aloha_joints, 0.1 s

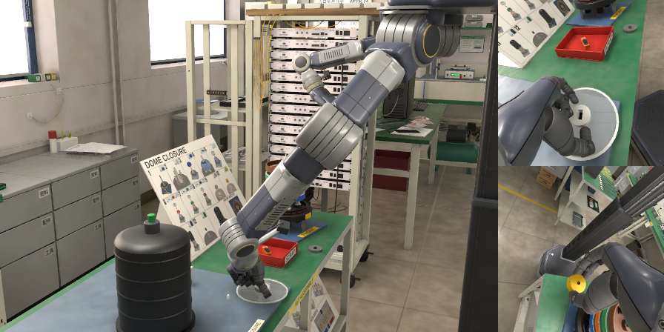R joints 54 86 -105 66 111 -107 -149, 410 -364 287, 0 0 -100, -95 32 0, 24, tips 15 25 124, 24 63 125, 6 64 125, -10 43 56, -22 42 51. L joints 68 55 -131 51 -36 45 91, 363 281 10, -28 -25 -93, -67 74 0, 27, tips 17 -18 107, 16 -76 108, 7 -43 74, -10 -40 66, -22 -39 59. Torso joints 770. Base. Camera -111 1341 611, 42 -87 -25, -90 -44 0
[1.186, 0.962, -2.289, 0.896, -0.624, 0.787, 1.591, 0.28, 0.017, -0.018, 0.107, 0.016, -0.076, 0.108, 0.007, -0.043, 0.074, -0.010, -0.040, 0.066, -0.022, -0.039, 0.059, 0.944, 1.502, -1.828, 1.147, 1.939, -1.868, -2.603, 0.25, 0.015, 0.025, 0.124, 0.024, 0.063, 0.125, 0.006, 0.064, 0.125, -0.010, 0.043, 0.056, -0.022, 0.042, 0.051, 0.770, 0.000, 0.000, 0.000]

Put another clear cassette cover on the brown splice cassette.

[1.184, 0.962, -2.289, 0.894, -0.624, 0.787, 1.592, 0.23, 0.017, -0.022, 0.107, 0.017, -0.072, 0.108, 0.007, -0.043, 0.074, -0.010, -0.040, 0.066, -0.021, -0.039, 0.059, 0.943, 1.502, -1.828, 1.146, 1.939, -1.868, -2.603, 0.09, 0.017, 0.042, 0.120, 0.022, 0.053, 0.121, 0.006, 0.058, 0.123, -0.011, 0.043, 0.056, -0.021, 0.042, 0.051, 0.769, 0.000, 0.000, 0.000]
